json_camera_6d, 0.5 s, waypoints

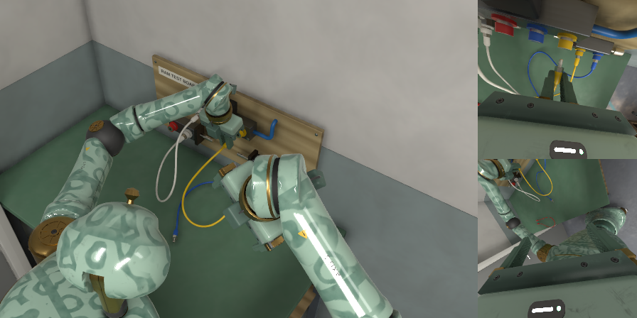R 1 89 793, -24 27 93, 55 83 -10, 110. L -34 -45 1354, 12 56 82, 81 42 -41, 12. Base. Camera 1943, 2 -71 -70
{"right": {"position": [0.001, 0.089, 0.793], "rotation": [0.802, -0.486, 0.348, 0.546, 0.832, -0.097], "gripper": 0.110}, "left": {"position": [-0.034, -0.045, 1.354], "rotation": [0.572, -0.716, 0.401, 0.811, 0.422, -0.406], "gripper": 0.012}, "base": [0.000, 0.000, 0.000]}

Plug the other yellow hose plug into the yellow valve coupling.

{"right": {"position": [0.001, 0.089, 0.792], "rotation": [0.802, -0.486, 0.348, 0.546, 0.832, -0.097], "gripper": 0.110}, "left": {"position": [-0.025, -0.051, 1.362], "rotation": [0.572, -0.716, 0.401, 0.811, 0.422, -0.405], "gripper": 0.000}, "base": [0.000, 0.000, 0.000]}
